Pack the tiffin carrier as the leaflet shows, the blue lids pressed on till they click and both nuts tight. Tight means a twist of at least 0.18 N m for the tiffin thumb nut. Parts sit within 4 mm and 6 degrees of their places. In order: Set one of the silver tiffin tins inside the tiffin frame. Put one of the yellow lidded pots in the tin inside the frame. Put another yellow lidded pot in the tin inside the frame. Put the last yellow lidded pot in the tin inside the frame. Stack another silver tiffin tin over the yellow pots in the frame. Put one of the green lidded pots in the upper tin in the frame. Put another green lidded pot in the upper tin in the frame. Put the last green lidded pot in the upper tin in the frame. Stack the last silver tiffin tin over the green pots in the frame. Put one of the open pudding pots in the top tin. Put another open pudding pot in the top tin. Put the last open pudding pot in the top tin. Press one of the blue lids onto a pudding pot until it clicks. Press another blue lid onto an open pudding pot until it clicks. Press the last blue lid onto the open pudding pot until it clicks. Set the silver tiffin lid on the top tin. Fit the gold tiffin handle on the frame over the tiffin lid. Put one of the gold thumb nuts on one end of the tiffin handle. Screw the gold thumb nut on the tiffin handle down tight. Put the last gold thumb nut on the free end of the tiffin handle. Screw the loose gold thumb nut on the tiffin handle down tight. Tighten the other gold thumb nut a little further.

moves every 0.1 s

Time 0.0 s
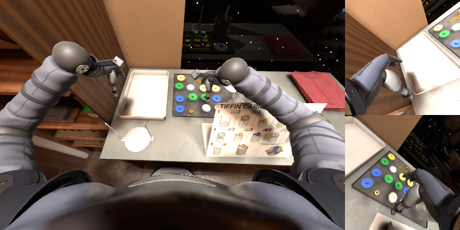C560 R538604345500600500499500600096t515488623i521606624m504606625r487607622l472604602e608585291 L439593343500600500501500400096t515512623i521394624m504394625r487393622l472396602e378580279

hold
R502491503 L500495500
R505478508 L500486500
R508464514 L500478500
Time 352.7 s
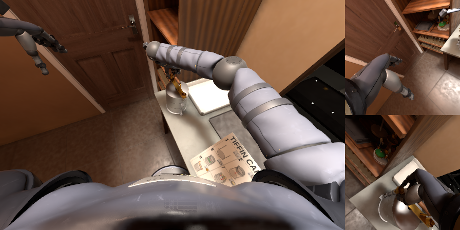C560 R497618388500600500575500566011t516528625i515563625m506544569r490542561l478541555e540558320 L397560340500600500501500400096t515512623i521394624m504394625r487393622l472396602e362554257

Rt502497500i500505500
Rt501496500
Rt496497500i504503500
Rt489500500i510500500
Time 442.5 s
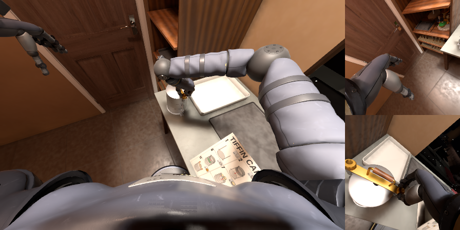C560 R514619352500600500594500534017t513531624i523560624m506565626r490543556l478542551e563551321 L398561340500600500501500400096t515512623i521394624m504394625r487393622l472396602e362554257

R501500498500508500500
R500500499499508500500e494494501
R500500499499505500500
R501500498500502500500
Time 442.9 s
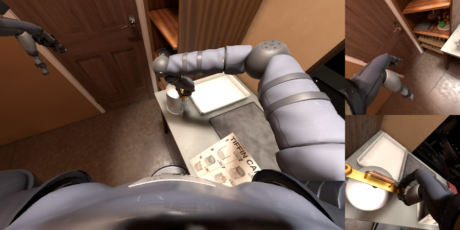C560 R514618352500600499597500525016t512531624i523560624m506565626r490543556l478542551e561548321 L398560340500600500501500400096t515512623i521394624m504394625r487393622l472396602e362554257

R501500498t506530487
hold
hold
R500500499
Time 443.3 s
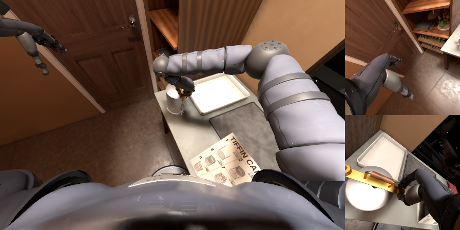C560 R514618352500600500597500524016t513531624i524560624m506565626r490543556l478542551e561548321 L398560340500600500501500400096t515512623i521394624m504394625r487393622l472396602e362554257

hold
hold
hold
R501500499500496500500t504519494i499493498m500489496
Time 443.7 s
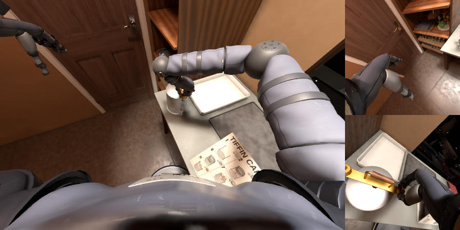C560 R514618352501600500597500524016t513531624i524560624m506565626r490543556l478542551e561548321 L398560340500600500501500400096t515512623i521394624m504394625r487393622l472396602e362554257

R501500498500493500500t501503499i500499499m500498499
Rt500499500i500501500m500501500
Rt499498500i500502500m500503500
Rt499497500i499503500m500504500
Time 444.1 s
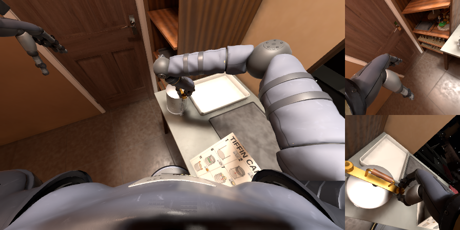C560 R514618352501600500595500530020t514529624i524562625m506566626r490543556l478542551e562548321 L398560340500600500501500400096t515512623i521394624m504394625r487393622l472396602e362554257

Rt499494500i500506500m500506500r500499501l500499501
Rt500493500i500509500r500500503
Rt501495500m500502499r500498506l501498505
Ri500503500r500499503l501499504
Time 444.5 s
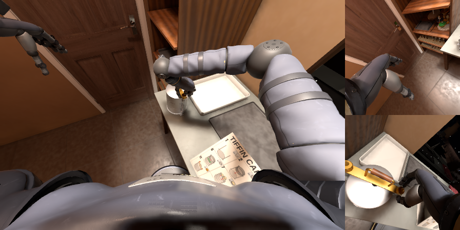C560 R514618352501600500595500530034t514522624i524571625m506572626r490542559l478540552e562548321 L397560340500600500501500400096t515512623i521394624m504394625r487393622l472396602e362554257

Rt501500500r500498506
Rl501498503
Rr500499505l501499503
R500500500500499501500m501500500r500500502
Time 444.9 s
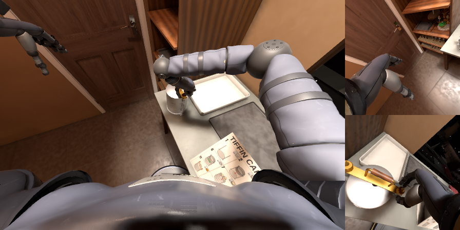C560 R514618352501600500595500530034t515522624i524571625m506571625r490540565l479538557e562548321 L398560340500600500501500400096t515512623i521394624m504394625r487393622l472396602e362554257

R500500500500496501500r500500501
R500500500500493500500l500500501
R500500500500489500500
R500500500500486500500l500500501
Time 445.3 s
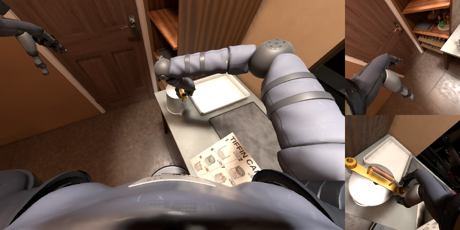C560 R514618352500600499592500539034t515522624i524571625m507571625r490540566l479538559e563547321 L398560340500600500501500400096t515512623i521394624m504394625r487393622l472396602e362554257

R500499500500484500500
R500499499500484500500
R500500499500483500500
R500500500500483500500e510492498
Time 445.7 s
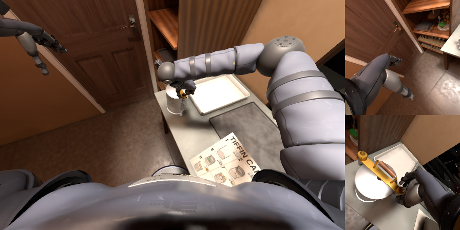C560 R513618352500600499580500560034t515522624i524571625m507571625r490540566l479539559e567545320 L398560340500600500501500400096t515512623i521394624m504394625r487393622l472396602e362554257

R500500500501484500500
R500500499501486500500
R500500499500490500500
R500499500500493500500
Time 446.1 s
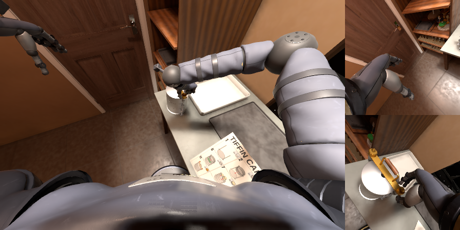C560 R513618352501600500566500575034t515522624i524571625m507571625r490540566l479539559e571543320 L397560340500600500501500400096t515512623i521394624m504394625r487393622l472396602e362554257

hold
R500500500500499501500
hold
hold
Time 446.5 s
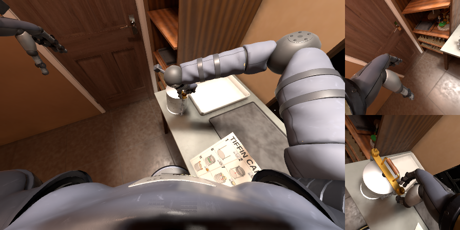C560 R513618352500600500563500577034t515522624i524571625m507571625r490540566l479539559e572543319 L398560340500600500501500400096t515512623i521394624m504394625r487393622l472396602e362554257

Rt500503500i500498500m500496500
Rt500511500i500490500m500489500
Rm500489500
Rt500509500i500491500m500495500
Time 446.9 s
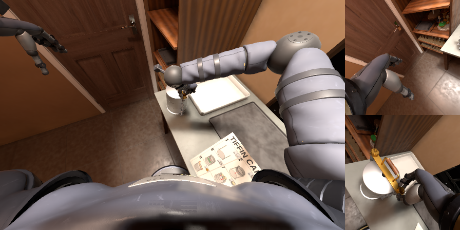C560 R513618352500600500563500577020t515529625i524563625m507565626r490540566l479539559e572543319 L398560340500600500501500400096t515512623i521394624m504394625r487393622l472396602e362554257

Rt500498500i500496500m499501499
Rt501503499i499501500m499496499
Rt501508498i499499500m499493498r500500499l500501499
Rt501510497i499498499r500500497l501500497
Rt501507498i500498499m500494498
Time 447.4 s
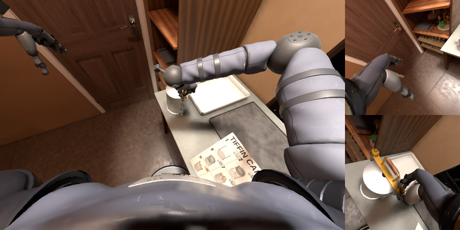C560 R513618352500600500563500577019t515530624i524562625m506565626r490540564l479539557e572543319 L398560340500600500501500400096t515512623i521394624m504394625r487393622l472396602e362554257

Rt500507498r500500497l501500497
Rt500508498i499498499m500493497r500500497l501500497
hold
Rr500500497l500500498
Rm500494498r500500497l500501498
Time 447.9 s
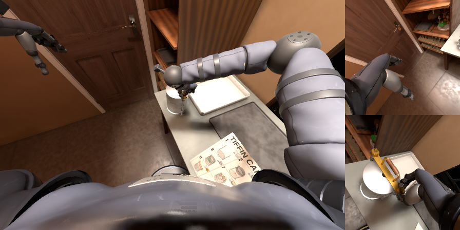C560 R513618352500600500563500577019t515530624i523562625m506565626r490540560l479539554e572543319 L397560340500600500501500400096t515512623i521394624m504394625r487393622l472396602e362554257

hold
hold
Rr500501498l500501499
hold
hold
Rt500508498r499501499l500501499
hold
hold
Rr500502499
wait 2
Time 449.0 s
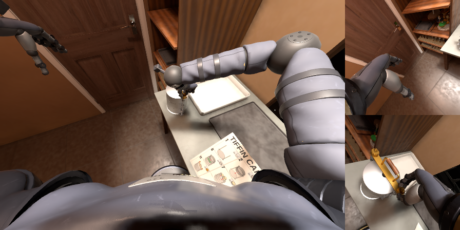C560 R513618352500600500563500577019t515530624i523562625m506565626r490543556l478541551e572543319 L398560340500600500501500400096t515512623i521394624m504394625r487393622l472396602e362554257

Rt500514496i500495499m500491497r500500501l500500501
Rt501522493i499491498m499487495
R500500500500503500500t501523492i499491497
R500500500500506500500i499491497m499486494r500500499
R501500500500508500500m500485494l500500499
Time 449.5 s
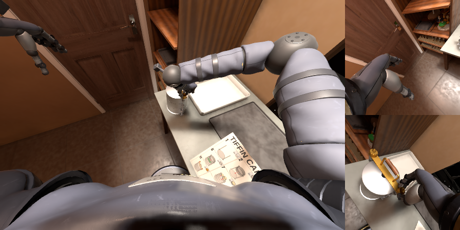C560 R513618352500600500568500574017t514531624i524560624m506565626r490543557l478542552e571543320 L398560340500600500501500400096t515512623i521394624m504394625r487393622l472396602e362554257

R501500500500508500500t502524491
R501500499500508500500t503527490i498490497m499483493
R500500499500508500500t504530487i497489496m498481492
R500500500500508500500t505532486i497488495m498480491e494498501
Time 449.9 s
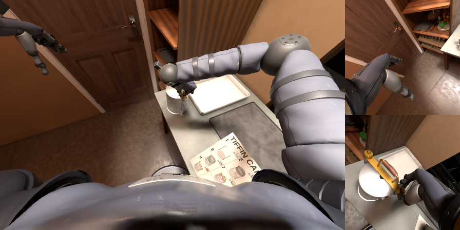C560 R513618352500600500576500565016t512531624i524559624m506565626r490543556l478541551e569544320 L398560340500600500501500400096t515512623i521394624m504394625r487393622l472396602e362554257

R501500499499508500500t506531487i498489496
R501500499499509500500t506530487m499480491
R501500499500509500500
R501500499500508500500t506528489i498491497m499481492
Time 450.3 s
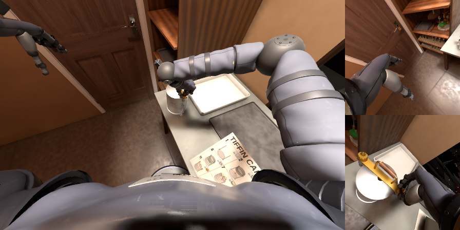C560 R513618352500600500583500556016t512531624i524558624m507565626r490543556l478541551e566545320 L398560340500600500501500400096t515512623i521394624m504394625r487393622l472396602e362554257

R501500499500508500500t507527490i498492497m498482492
R501500499500508500500t507526490i498493497
R501500499500508500500t507525491m498483493
Rt507523491i498493497
